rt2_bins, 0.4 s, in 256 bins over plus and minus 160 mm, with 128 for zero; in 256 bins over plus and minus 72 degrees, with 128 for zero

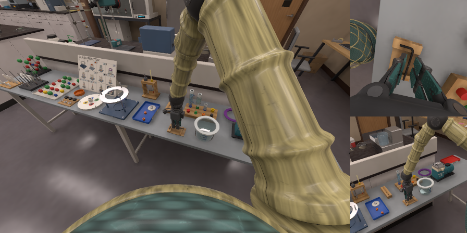R 685 -9 41, 0 -1 -100, 94 -33 0, 20. Base. Head 0 46. Camera 131 0 695, 70 0 -72, 0 -100 0

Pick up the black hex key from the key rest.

0 128 128 122 128 128 128 209 128 128 128 128 128
